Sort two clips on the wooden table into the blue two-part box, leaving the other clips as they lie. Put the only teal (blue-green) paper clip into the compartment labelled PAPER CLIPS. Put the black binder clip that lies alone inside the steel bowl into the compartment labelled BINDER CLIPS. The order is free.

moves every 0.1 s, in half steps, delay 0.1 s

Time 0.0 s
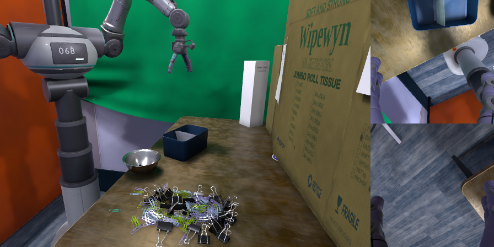C517 R391512347500600500573500568083t500450596i508549597m492549597e367448393 L499517466500600500427500432083t500550596i508451597m492451597e454443477

hold
L496502495500504500500t500496500i500504500m500504500
L491508486500512500500t500493500i500507500m500507500
L485514476500520500500t500490500i500510500m500510500
L479520465500528500500t500489500i500511500m500511500
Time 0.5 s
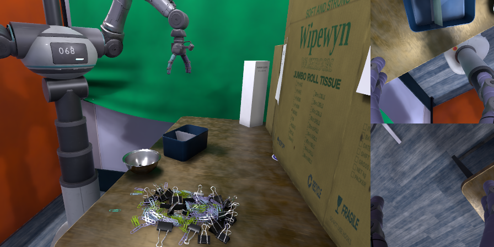C517 R391512347500600500573500568083t500450596i508549597m492549597e367448393 L497518463500600500423500436078t500545596i508456597m492456597e454443477

L475526461500534500500t500490500i500511500m500511500
L473526458500536500500t500492500i500511500m500511500
L474526456500536500500t500494500i500511500m500511500
L476526458500536500500t500495500i500504500m500504500
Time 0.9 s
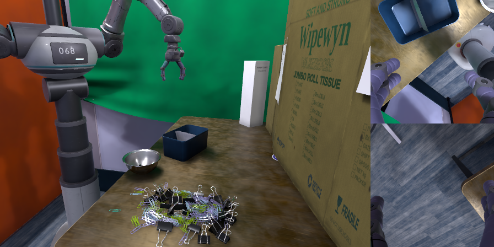C517 R391512347500600500573500568083t500450596i508549597m492549597e367448393 L492523455500600500409500458054t500534596i508468597m492468597e453444473

L474526459500536500500t500495500i500505500m500505500
L473526458498536501500t500493500i500503500m500503500
L474526456498536501500t500499500i500505500m500505500
L476526458500536500500t500488498i500514497m500514497
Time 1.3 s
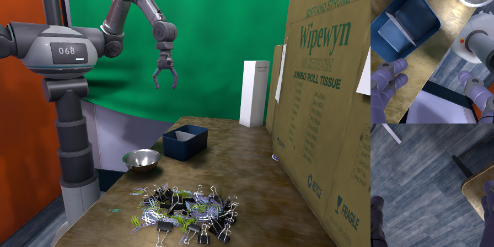C517 R391512347500600500573500568083t500450596i508549597m492549597e367448393 L486529445500600500401500484043t500528596i508474597m492474597e454447469

L474526459500536500500t500502500i500501500m500501500
L474526456499536498500t500499500
L474526456500536500500t500501500i500495501m500495501
L474526459500534500500t500499500i500497500m500497500
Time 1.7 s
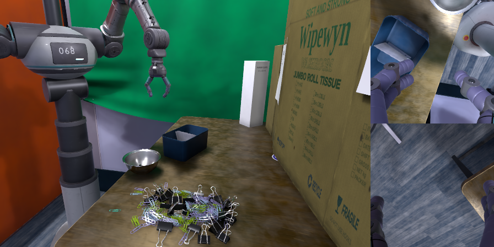C517 R391512347500600500573500568083t500450596i508549597m492549597e367448393 L481535436500600500401500512037t500526596i508478597m492478597e454451463

L474524459500534500500t500499500
L476524458500536500500i500499500m500499500
L476526458500536500500
L474526459498536501500
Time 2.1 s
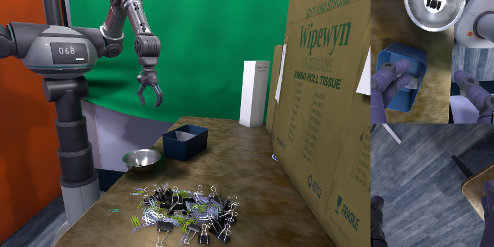C517 R391512347500600500573500568083t500450596i508549597m492549597e367448393 L475541426500600500408500538038t500525596i508476597m492476597e453456457

L474526459498536501500
L476526458500534500500
L478522464500530500500
L484516474500522500500
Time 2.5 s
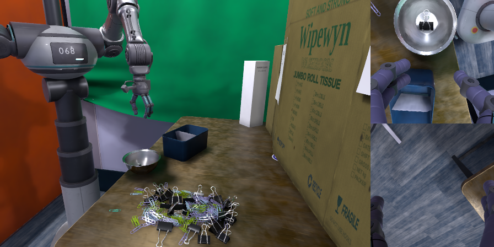C517 R391512347500600500573500568083t500450596i508549597m492549597e367448393 L470547417500600500421500561038t500525596i508476597m492476597e453462451

L490508485500514500500
hold
hold
hold
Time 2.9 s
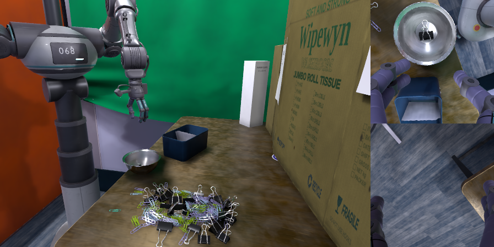C517 R391512347500600500573500568083t500450596i508549597m492549597e367448393 L468548414500600500427500568038t500525596i508476597m492476597e452465449

R498504501 L500504500
R498516501e500516500 L500518500e501516502
R500532500e500534500 L500532500e501532502
R500544500e500544500 L500544500e500542500
R500550500e500544497 L500550500e502546499
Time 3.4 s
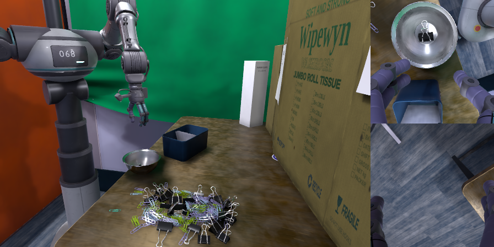C517 R391516347500600500573500568083t500450596i508549597m492549597e367452393 L468553414500600500426500568038t500525596i508476597m492476597e452469449

R500544500e502542499 L500544500e502542499
R500540500e500540500 L500540500e500540500
R500540503e500540500 L500540503e500538500
R500538503e498538501 L500538503e498538501
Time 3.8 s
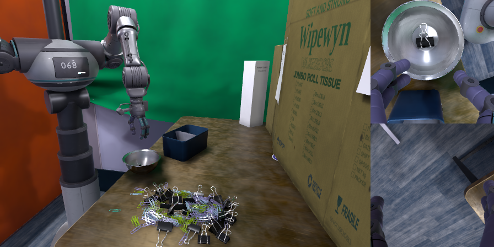C517 R391526347500600500573500568083t500450596i508549597m492549597e367461392 L468563414500600500426500568038t500525596i508476597m492476597e452479448

R500536500e500540500 L500538500e498538501
R500532500e500540503 L500534500e500536503
R500520500e498532504 L500520500e498524504
hold
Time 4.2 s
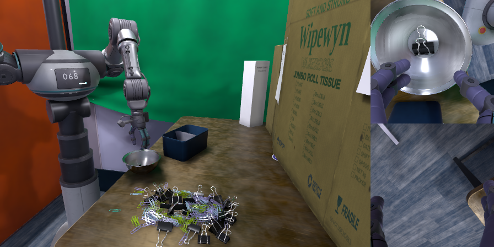C517 R391535347500600500573500568083t500450596i508549597m492549597e367470393 L468571414500600500426500568038t500525596i508476597m492476597e452487449

hold
hold
hold
hold
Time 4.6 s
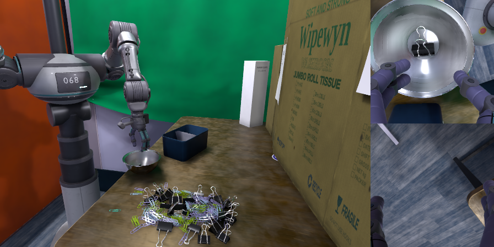C517 R391535347500600500573500568083t500450596i508549597m492549597e367472393 L468572414500600500426500568038t500525596i508476597m492476597e452488449

L503514495
L508532491500498500500
L508548491
L506558492499498498500
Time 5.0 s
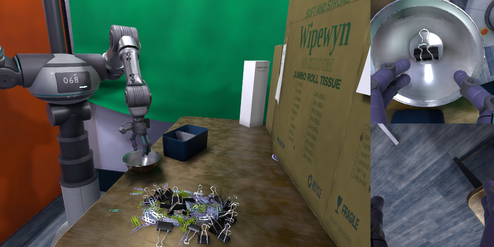C517 R391535347500600500573500568083t500450596i508549597m492549597e367472393 L469577413500600500426500567038t500525596i508476597m492476597e453492448

L503554495
L502542499
L500530500
L500522500
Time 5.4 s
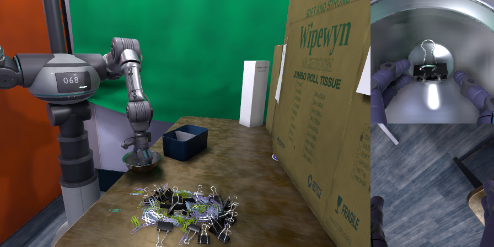C517 R391535347500600500573500568083t500450596i508549597m492549597e367472393 L470587412500600500425500567038t500525596i508476597m492476597e454501445

L500512500t500501500
hold
Lt500497500i500502500m500503500
Lt500495500i500504500m500504500
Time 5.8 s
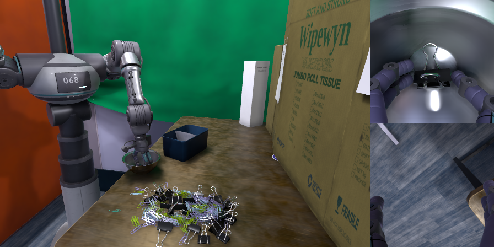C517 R391535347500600500573500568083t500450596i508549597m492549597e367472393 L470589412501600500425501567032t500522596i508479596m492478596e454503444

R500500500 Lm500504500
Lt500495500i500504500m500504500
Lt500497499i500502500m500502500
Lt500490498i500506499m500507499
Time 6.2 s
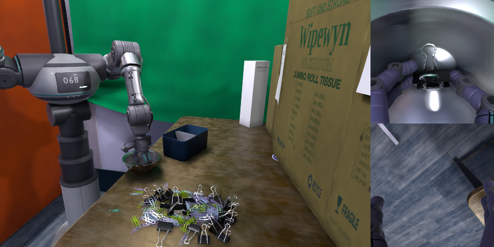C517 R391535347500600500573500568083t500450596i508549597m492549597e367472393 L470589412500600500425500567027t500520596i508483596m492481596e455503444

Lt500484495i500510497m500512497
Lt500484495i500510497m500513497
L500494500t500484494i500509497m500516495
L500482500m500518495
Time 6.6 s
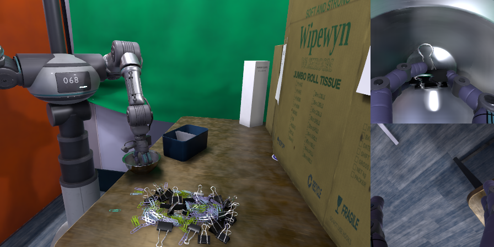C517 R391536347500600500573500568083t500450596i508549597m492549597e367472393 L470589412500600500425501567018t500515595i508491594m492480596e454503444

L500460500t500488496i500503500m500516496
L498440501t500491497i500499501m500514497
L498436501t500494498i500497502m500513497
L501448502t500496499i500495502m500511498
